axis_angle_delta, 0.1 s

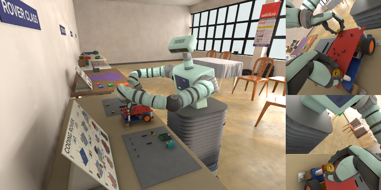R 426 -41 102, -1 1 -100, -64 77 1, 21, tips 14 22 105, 20 55 105, 6 55 105. L 582 56 105, -1 0 -100, 42 91 -1, 21, tips 13 -23 104, 20 -56 105, 5 -57 105. Base. Camera 793 930 560, -31 -88 -35, -94 34 -1

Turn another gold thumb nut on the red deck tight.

right position: -0.1 -0.1 0.0; rotation: -0.02 -0.01 -1.00 25.8; gripper: 0.4; thumb: 0.0 1.2 -0.4; index: 0.0 -0.2 -0.1; middle: -0.1 -0.4 -0.2
left position: -0.2 0.0 0.2; rotation: 0.03 -0.01 1.00 25.5; gripper: 2.2; thumb: 0.0 -0.1 0.0; index: 0.0 -0.2 0.0; middle: 0.0 -0.1 0.0
base: 0.0 0.0 0.0
